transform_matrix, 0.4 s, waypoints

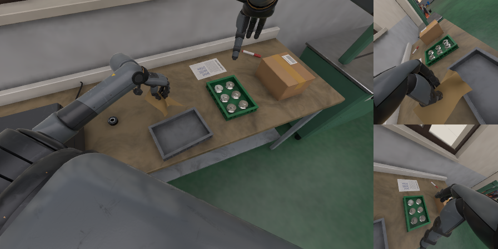R 583 64 1265, 0 0 -100, 100 0 0, 96, tips 17 -13 122, 29 106 123, 6 107 125, -18 107 121. L 500 323 996, 0 1 -100, -81 59 0, 4, tips 17 -33 123, 24 -54 124, 6 -54 124, -13 -48 121. Camera 112 28 1545, 47 21 -86, 41 -91 0
right matrix: -0.001 1.000 -0.001 0.583 1.000 0.001 0.000 0.064 0.000 -0.001 -1.000 1.265; gripper: 0.096; thumb: 0.017 -0.013 0.122; index: 0.029 0.106 0.123; middle: 0.006 0.107 0.125; ring: -0.018 0.107 0.121
left matrix: -0.586 -0.810 0.004 0.500 -0.810 0.586 0.009 0.323 -0.010 0.002 -1.000 0.996; gripper: 0.004; thumb: 0.017 -0.033 0.123; index: 0.024 -0.054 0.124; middle: 0.006 -0.054 0.124; ring: -0.013 -0.048 0.121

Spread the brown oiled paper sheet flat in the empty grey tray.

right matrix: -0.001 1.000 0.000 0.584 1.000 0.001 0.000 0.065 0.000 0.000 -1.000 1.265; index: 0.029 0.106 0.124
left matrix: -0.648 -0.761 0.005 0.462 -0.761 0.648 -0.003 0.212 -0.001 -0.006 -1.000 0.991; index: 0.024 -0.053 0.124
